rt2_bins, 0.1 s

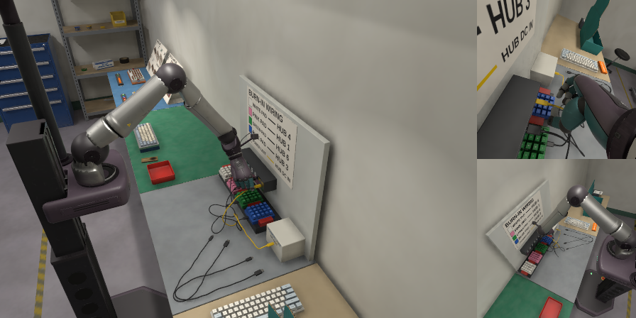R 616 -50 979, 29 0 -96, -17 -98 -5, 11, tips 18 28 107, 17 65 108, 6 43 74, -10 40 66, -21 39 59. Base. Camera 150 -1076 1838, 31 78 -54, 92 -38 -2

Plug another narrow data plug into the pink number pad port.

0 112 126 129 127 128 135 226 128 128 128 128 128 128 128 128 128 128 128 128 128 128 128 128 128 128
